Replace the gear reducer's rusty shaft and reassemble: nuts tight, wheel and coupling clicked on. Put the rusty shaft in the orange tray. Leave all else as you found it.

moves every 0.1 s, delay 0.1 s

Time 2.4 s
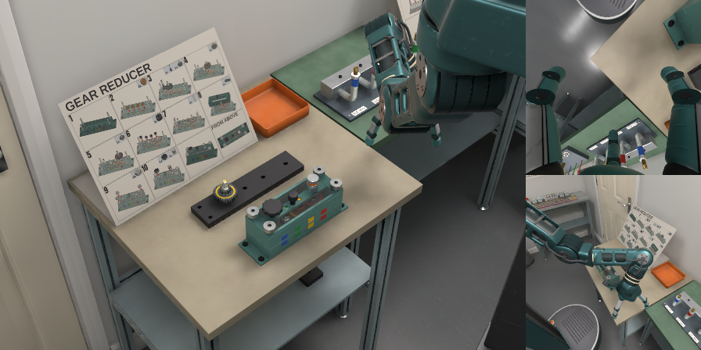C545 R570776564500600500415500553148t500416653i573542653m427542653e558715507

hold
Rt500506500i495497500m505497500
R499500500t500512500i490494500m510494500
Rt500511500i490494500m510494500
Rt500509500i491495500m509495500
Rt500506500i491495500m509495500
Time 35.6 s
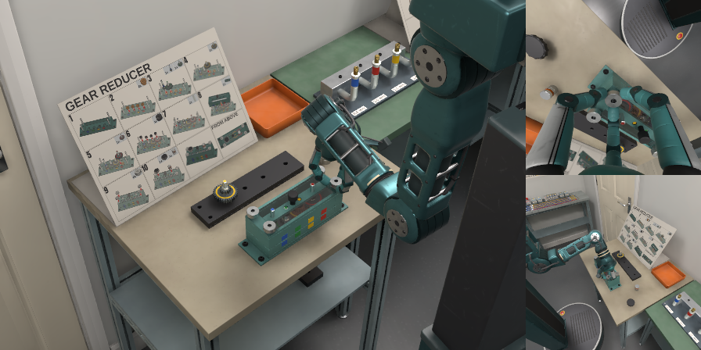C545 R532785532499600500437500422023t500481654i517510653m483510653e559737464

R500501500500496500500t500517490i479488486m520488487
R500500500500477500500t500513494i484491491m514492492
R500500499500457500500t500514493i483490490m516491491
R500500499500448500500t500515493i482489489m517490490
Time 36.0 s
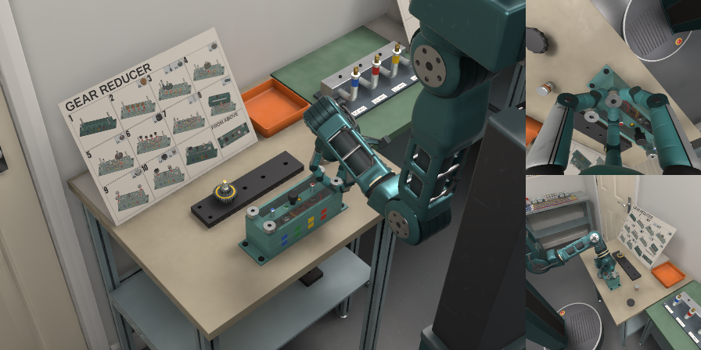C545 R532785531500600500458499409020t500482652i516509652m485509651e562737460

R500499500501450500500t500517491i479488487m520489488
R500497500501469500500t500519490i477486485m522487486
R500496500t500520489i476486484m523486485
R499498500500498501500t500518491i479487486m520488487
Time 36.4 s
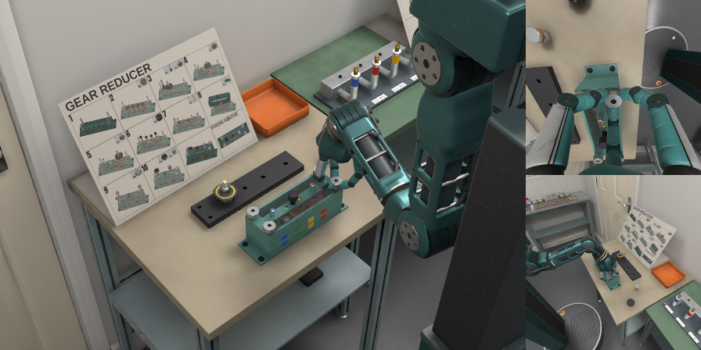C545 R532785531500600500514500401019t500482652i516509652m485509651e564737456

R500499500t500514493i483490490m516491491
hold
R500500500
R500499500500501500500
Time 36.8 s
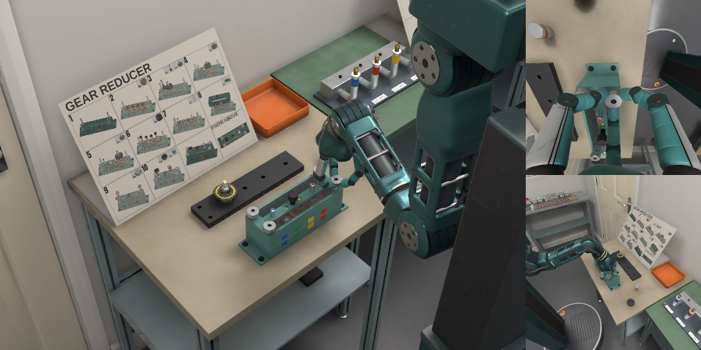C545 R532784531499600500515500401019t500482652i516509652m485509651e564737456

R500495500500504500500
R502490501500507500500
R509491505500511500500
R516496509500514500500
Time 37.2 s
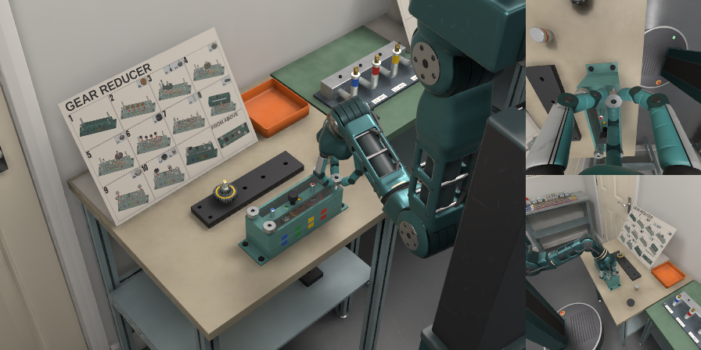C545 R533782532499600500507500400019t500482652i516509652m485509651e564737457

R526506514500515499500
R533517517500515499500
R532526517500515500500t500515493i482489489m517490490
R526532514500515500500t500517492i479487487m520488488
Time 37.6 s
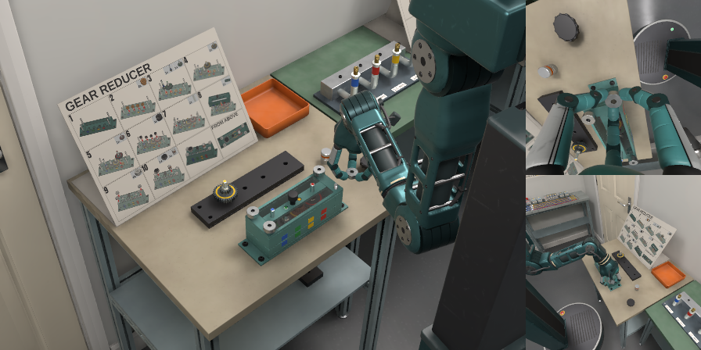C545 R545786538500600500484500401019t500482652i516509652m485509651e562737459

R517535509500515499500t500519490i477486485m522487485
R508534505501514499500t500520489i476485483m523486484
R502528502501514499500
R500522500501514500500i476485484
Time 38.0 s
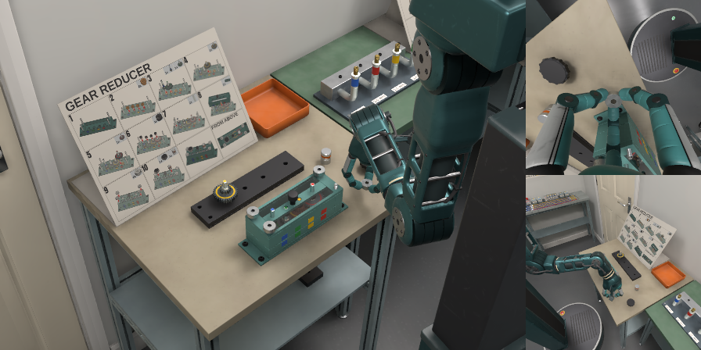C545 R551801542500600500463499407019t500482652i516509652m485509651e561737463

R500515500501512500500
R500509500500509500500t500513493i484490490m515491491
R500504500500505500500t500505498i494496497m506497497
Rt500499500i501500500m499500500
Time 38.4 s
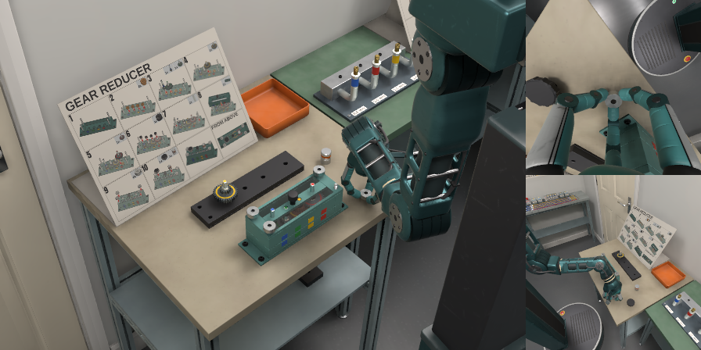C545 R551807542499600500449500414019t500482652i516509652m485509651e561737465

Rt500499500
R500501499t500498500i501501500m499501500
Rt500498500i501501500m499501500
Rt500495500i504502500m496502500
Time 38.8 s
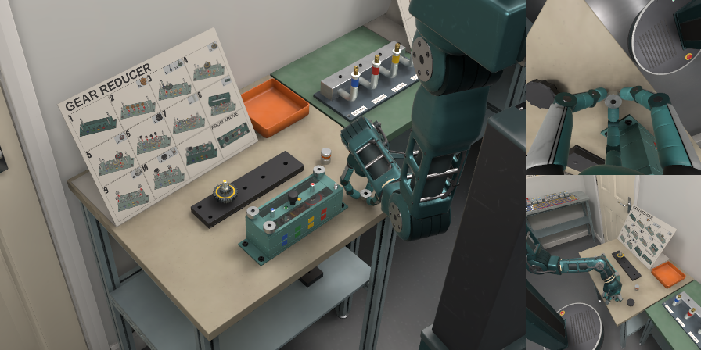C545 R551807542500600500448500415025t500479652i518510652m483510652e561737465

Rt500495500i504502500m495503500
hold
hold
hold
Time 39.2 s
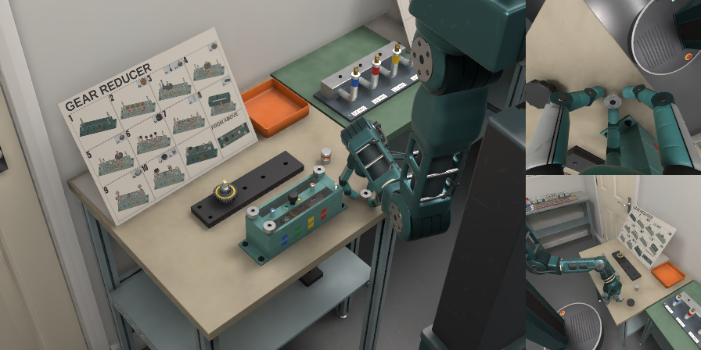C545 R551807542500600500448500415035t500474652i522512652m478513652e561737465

Rm500500501
hold
Ri501500500
hold
R500499500500501500500t500501500i499500500m501499500
R500493500500503500500t500504499i495497499m506497498
R499485500500506500500t500510496i487493494m514492493
R499474500499510500500t500516493i480489490m520488489
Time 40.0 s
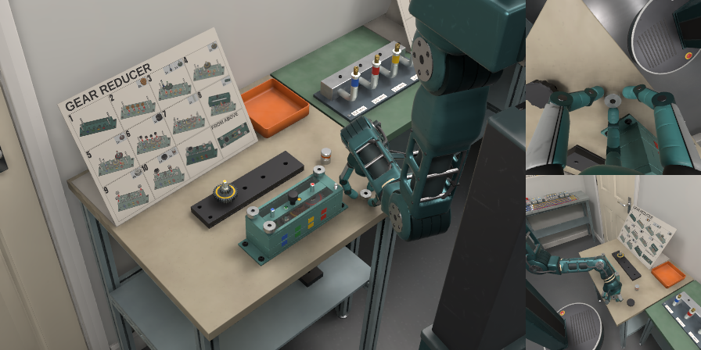C545 R551805542499600501445500417029t500477652i519511651m481511652e561737465

R496464500499513500500t500497502i504502502m495503502
R487459500500514500500
R477459501500515500500
R465465501499515500500
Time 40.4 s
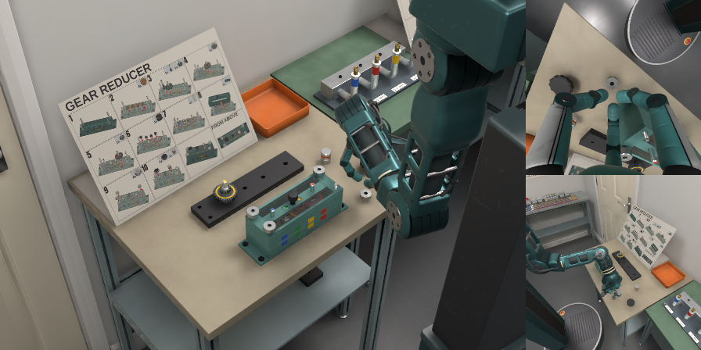C545 R547789542499600501430500429026t500477652i518510651m482510651e559736469

R456473501499514500500t500499500
R455486501499514500500
R460499500499515500500
R473510500499515500500
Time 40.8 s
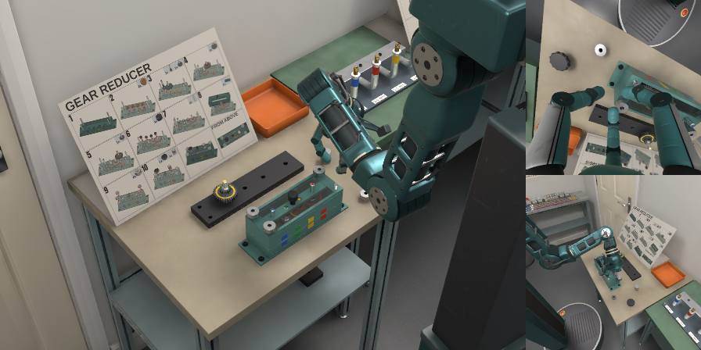C545 R529780542500600501416500446032t500476653i521512652m479512652e549734479

R485516500499514500500t500503500i498499500m502499500
R494515500499511501500t500505500i496498500m504498500
R499510501500508501500t500505500
R500505501i496498500m504498500
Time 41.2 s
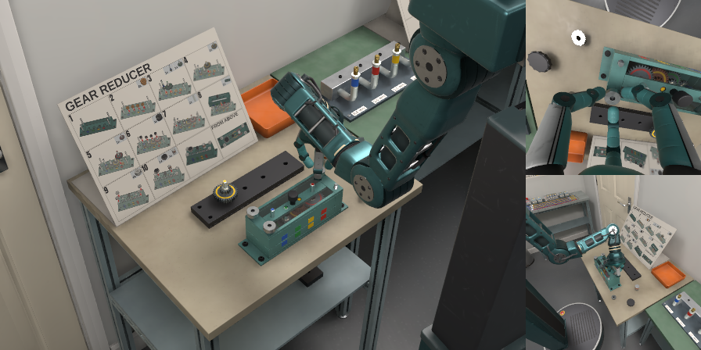C545 R523785541500600500408500462028t500478653i519511652m480511652e546733482

R500501500500501500500t500499500i496498500m504498500
Rt500507497i493496496m507496497
Rt500518491i480488487m520489488
Rt500523488i474485482m525485482
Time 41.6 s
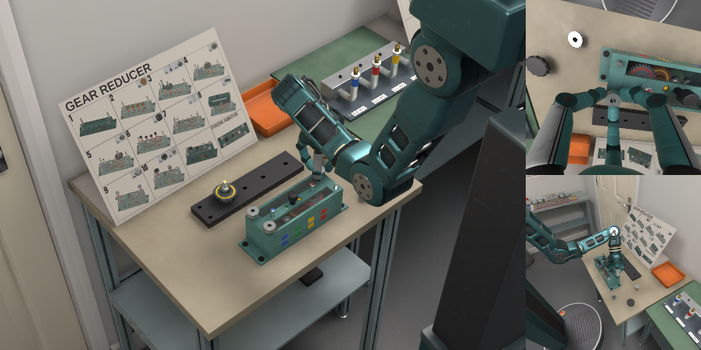C545 R523786542500600500406500465023t500480653i516509653m483510653e546733482

R500500500t500522488
R499500500500496500500
R499500500500477500500
R499500500500456500500m524486484
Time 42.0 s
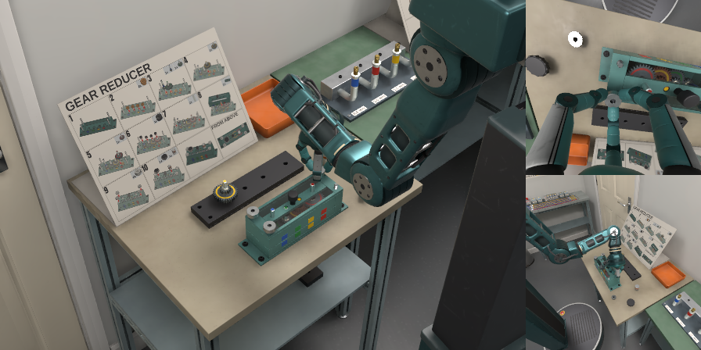C545 R523787542500600500409500459019t500482652i515509651m485509651e547733481

R499499500500447500500t500524486i472483479m527484480
R499500499501446501500t500527484i469482476m530482477
R500500500501446501500t500530482i466480472m533481473
R499499500501449501500t500523488i473484481m526485482
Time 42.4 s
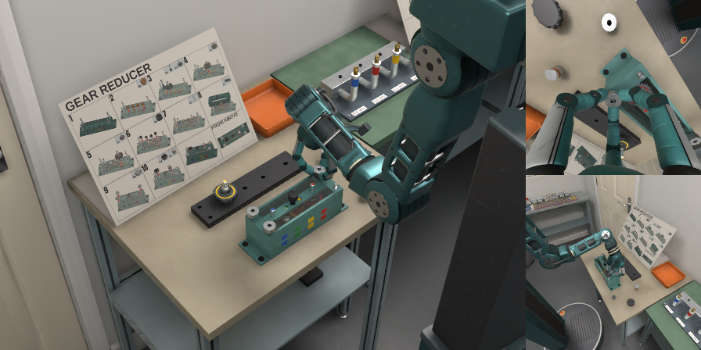C545 R523787542500600499465500406019t500482651i515509651m485509651e555736471

R499499500501468501500t500508496i490494495m510494495
Rt500499500i501500500m499500500
Rt500498500
R499500500500500500500t500498500i501501500m499501500
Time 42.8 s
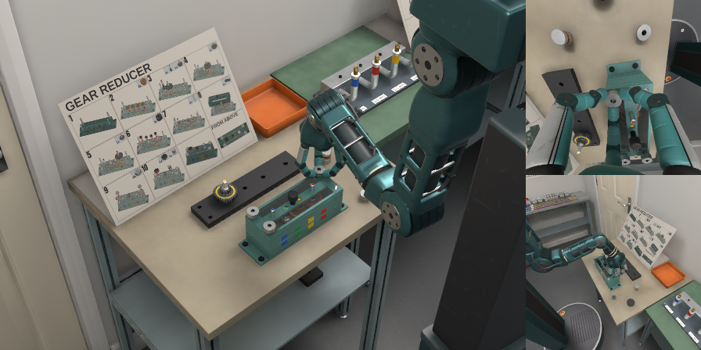C545 R523786542500600500502500400022t500480652i517510652m484510652e558737468

Rt500498500i501501500m498501500
Rt500498500
Ri501500499
hold
hold
